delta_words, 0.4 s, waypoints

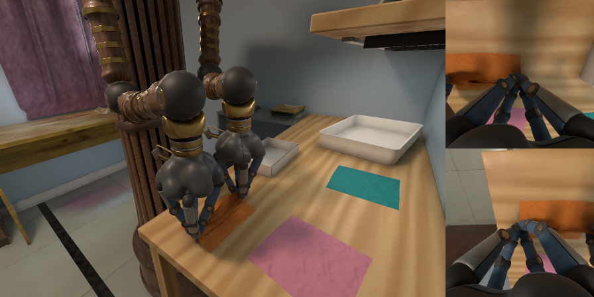R -75 335 350, -1 100 -2, 100 1 8, 0, tips 0 -8 183, 13 -4 181, 1 9 183, -11 1 183. L 36 335 484, 1 100 2, -8 -2 100, 1, tips 0 8 183, 11 1 184, -2 -13 183, -10 -1 184. Base. Camera 1178, -1 40 92, 100 4 0

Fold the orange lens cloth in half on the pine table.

R left 1 up 3 tipaway 0t500520490i476505486m500474485r526500484 L up 3 tipaway 0 close 1t500479489i472500484m502526484r528501485 B500500500
